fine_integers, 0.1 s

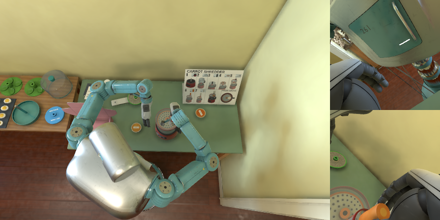R 440 -65 366, 0 1 -100, 82 57 0, 25, tips 15 25 124, 21 65 125, 4 65 125. L 338 59 350, 0 0 -100, 80 60 0, 66, tips 15 -6 125, 21 -87 126, 4 -87 125. Base. Camera 27 -257 1468, 34 21 -92, 52 -85 0
44006,-6467,36627,-14533,-27741,-149,2512,1509,2500,12436,2104,6514,12513,388,6510,12513,33803,5919,35000,13953,28091,-10,6636,1528,-562,12455,2136,-8689,12555,383,-8707,12489,0,0,0

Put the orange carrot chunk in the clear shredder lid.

44005,-6465,35027,-14514,-27737,-165,1027,1542,3557,12225,2058,5812,12311,407,6201,12406,33797,5925,35002,13954,28091,-10,6654,1580,-552,12454,2142,-8707,12555,388,-8728,12492,-1,2,1
